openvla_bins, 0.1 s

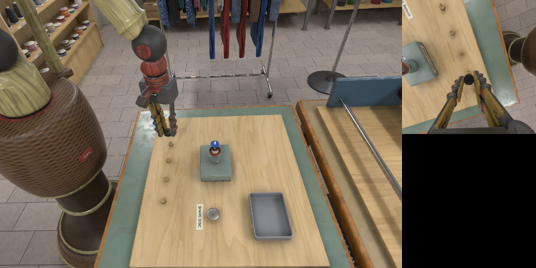R -105 -15 784, 6 71 71, -94 -19 27, 25. Camera 623, -6 -70 -71

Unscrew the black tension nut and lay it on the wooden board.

128 128 128 128 128 128 42
